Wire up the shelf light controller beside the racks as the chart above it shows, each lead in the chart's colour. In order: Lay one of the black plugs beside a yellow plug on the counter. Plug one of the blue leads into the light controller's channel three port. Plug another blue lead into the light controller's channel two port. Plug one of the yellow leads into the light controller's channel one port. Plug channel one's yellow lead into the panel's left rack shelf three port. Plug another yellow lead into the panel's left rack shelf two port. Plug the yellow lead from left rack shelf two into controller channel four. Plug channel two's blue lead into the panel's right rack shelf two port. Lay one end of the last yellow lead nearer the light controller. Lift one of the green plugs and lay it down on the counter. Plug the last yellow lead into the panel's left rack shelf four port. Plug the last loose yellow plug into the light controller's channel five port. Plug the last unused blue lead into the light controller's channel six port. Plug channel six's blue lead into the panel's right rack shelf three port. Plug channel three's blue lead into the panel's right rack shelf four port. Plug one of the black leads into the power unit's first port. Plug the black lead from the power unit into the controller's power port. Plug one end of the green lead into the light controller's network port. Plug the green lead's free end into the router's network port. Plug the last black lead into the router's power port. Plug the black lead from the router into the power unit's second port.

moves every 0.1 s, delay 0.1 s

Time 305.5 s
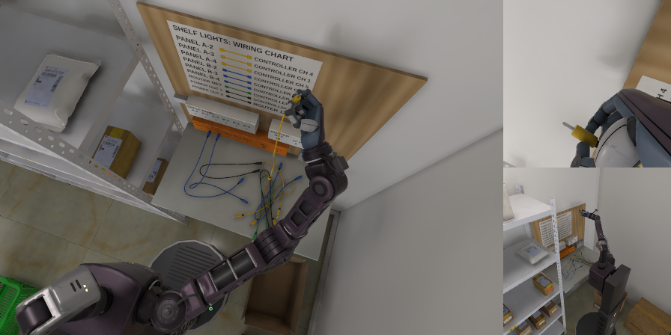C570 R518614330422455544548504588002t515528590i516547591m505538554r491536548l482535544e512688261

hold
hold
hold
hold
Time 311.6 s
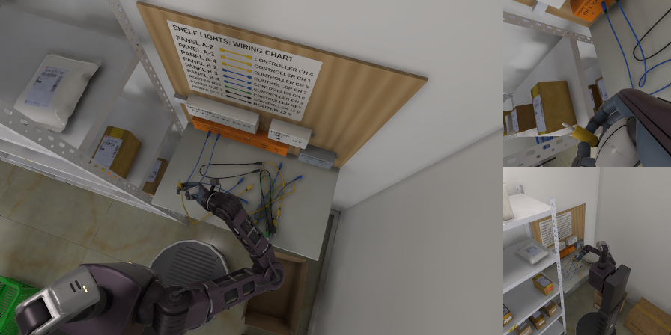C570 R436710309400494506498583556002t514528590i515547591m505538554r491536548l482535544e509729243

R480534541479501489500e491473546
R500531547481508487500e495468538
R517528545483513485500e499466527
R533527535484516485500e505468513
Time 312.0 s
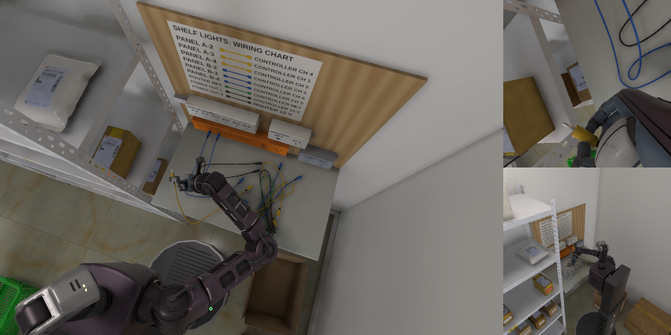C570 R428725323400508505509595530001t514528590i515547591m505538554r491536548l482535544e505722261

R542526524485518485500e510466504
R546528514485518486500e511471498
R545530509484517486500e509475497
R540533509483516486500e502480504
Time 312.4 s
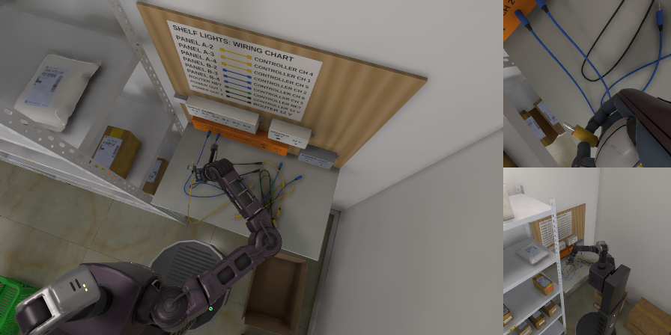C570 R444737335407530522531595504001t514528590i515547591m505538554r491536548l482535544e508709264

R534536511483516485500e495478514
R527534510484516485500e491478518
R523532508484516484500e487480520
R519530505485516483500e483483523
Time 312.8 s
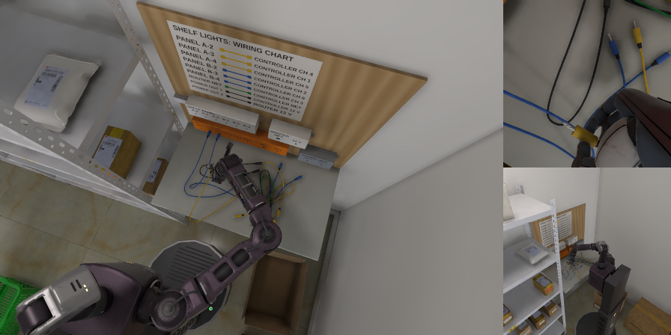C570 R459752339421552532545585474001t514528590i515547591m505538554r491536548l482535544e507701268

R516529504486515482500e479485525
R513530505488515481500e474485527
R512530507489516480500e468491530
R511530510490516480500e464503529
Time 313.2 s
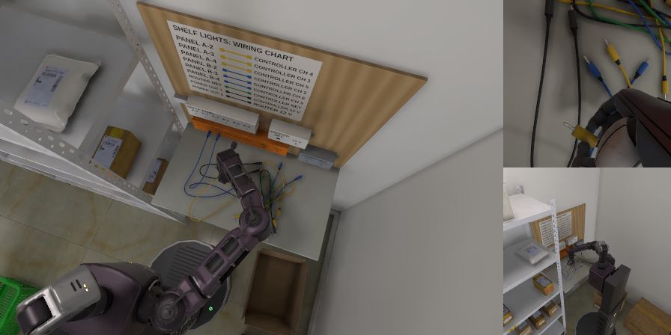C570 R467765341443575534554565447001t514528590i515547591m505538554r491536548l482535544e499695278

R511531511491515480500t502504498e461514527
R508525510494512484500
R505515507497508489500
R502507502
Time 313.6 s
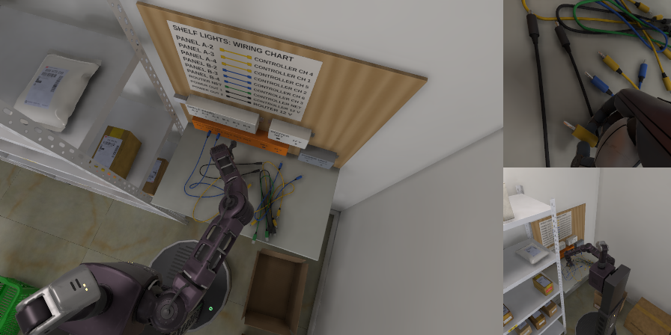C570 R473777345470590532556544430001t515528590i515547591m505538554r491536548l482535544e485698289

R500502500
hold
hold
Rt500503499i500498499
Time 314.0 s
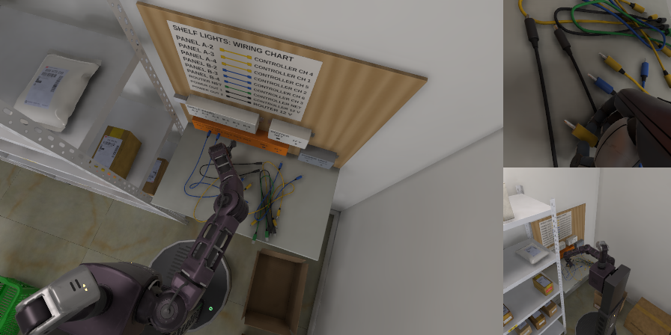C570 R474779346475591532555541427001t516528590i515547591m505538554r491536548l482535544e482700290

Rt500501500i500499500
Rt500499500i500501500
Rt500497500i499503500
Rt500495500i499506500
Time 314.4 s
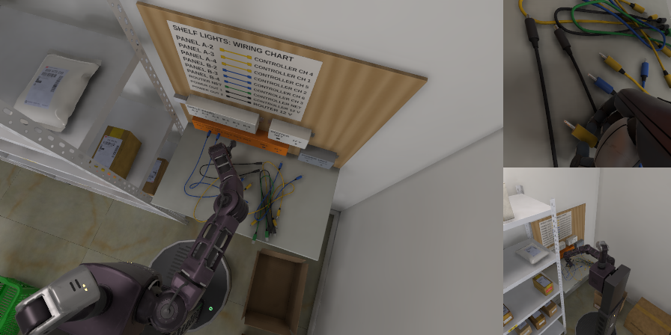C570 R474779346475591532555540427003t515527591i515548591m505538554r491536548l482535544e482700290

Rt499493501i498510500m500499504r500500501l500500501
Rt499495500i499511501m500499506r500498505l501498503
Rt499499500i498511501m500499506
R499500499m500500504r500500503l500499502
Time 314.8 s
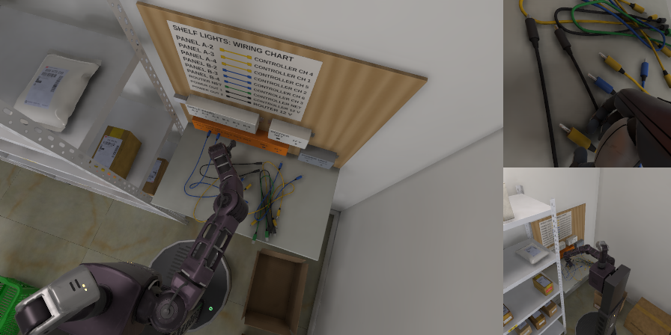C570 R474778346475591532555540427012t515521591i515553590m505537557r491535550l482534545e482700290

R500495499i499507502m500500503r500500502l500500501
R500490499500499500500r500500502l500500501e502490500
R499489500500496498500i500501501r500499502l500500501e498486502
R498491499498490496500i500496500l500500501e494488504
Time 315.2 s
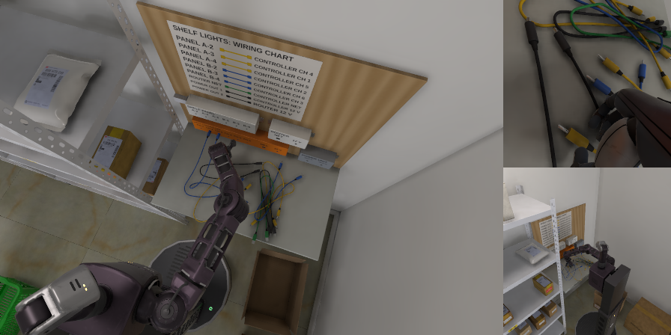C570 R474777346475592532556540427015t514522591i514562592m505537562r492534554l482533547e483698290

R497493499497482492500r500500501l500500501e491491506
R498492499496477490500i501496500l500500501e491492506
R497492499495473489500i500498500l500500501e491490504
R498491499495475489500l500500501e491491505
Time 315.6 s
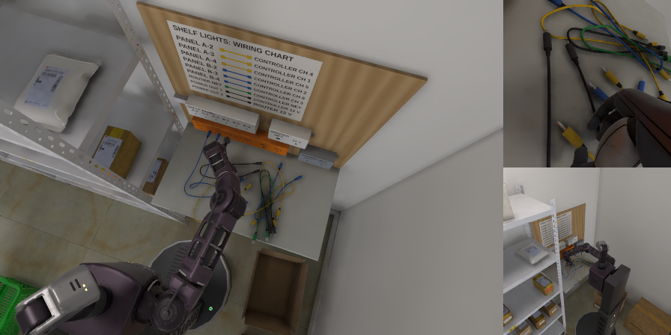C570 R474774345478595523573532440013t514522591i514558592m505537562r492534555l482533548e480694292

R498495499496483492500e494494503
Rl501500501e497497501
R499499499
hold
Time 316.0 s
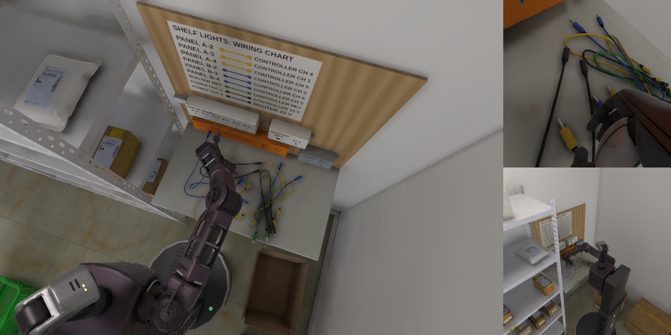C570 R474772345483598513589521458012t514522591i514557592m505537562r492534555l482533549e478691293

hold
Rt500499501i500501502
Rt501495507i499507508
Rt500483513i498519513
Rt501475512i499526510
Rt498474506i500521504
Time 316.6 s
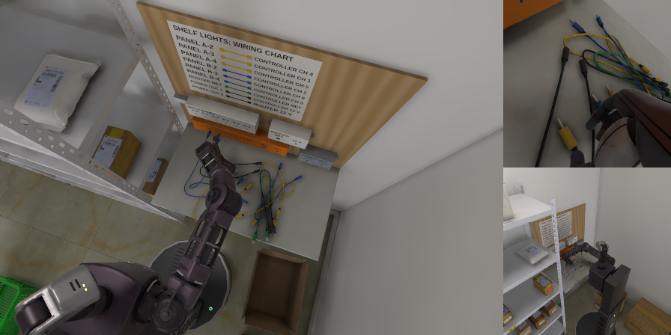C570 R474772345483598513588521458022t515516598i513566601m505537562r492534555l482533550e478691293

Rt498483500i501513499
hold
Rt499497499
hold
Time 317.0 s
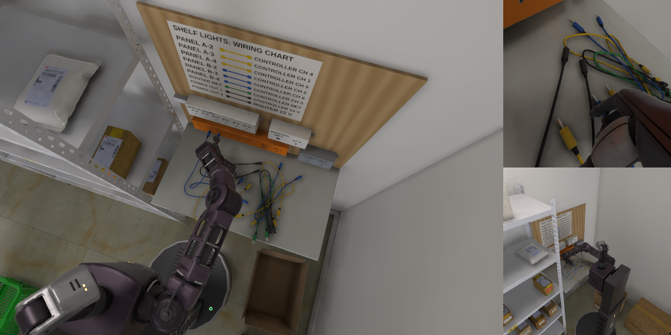C570 R474772345483598513588521458059t513491604i513588604m505537562r492534555l482533550e478691293

hold
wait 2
R498497500498489496500t500507501i499496501
R498494500496479491500t500516501i499488501
R497492499495473488500t500516501i500488501
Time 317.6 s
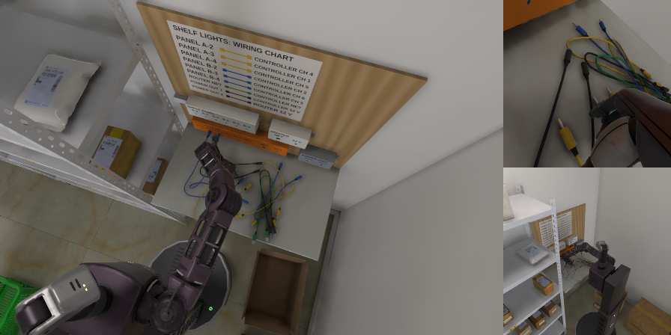C570 R474771345485598510592517466055t513493604i513585605m505537562r492534555l482533550e477691293

R497492499495473488500t500512500i500490499e492488503
R498493500495473489500t500513500i500491499e493485501
R498493500495472489500t500514500i500489500
R497494500495473489500t500513500i500487500
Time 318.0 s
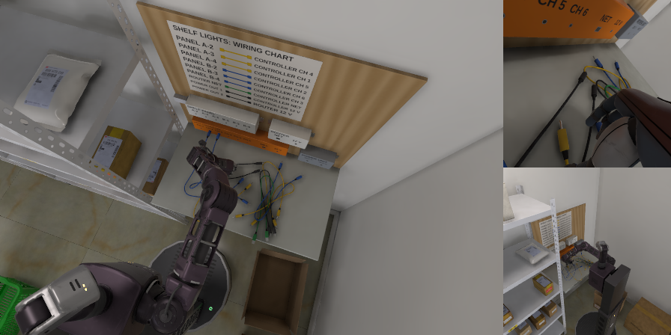C570 R474769345500600500600500502030t513511605i512570605m505537562r492534555l482533550e474686294

R497494500495473488500i500488500
R498495499495473488500t501507498i501490498m500500499r500500499
R498495499495473488500t500501500i500496500m499500500r500499500e502496499
R497496499495473489500t501509498i502490498m500500499r500500499l500500499e507498497
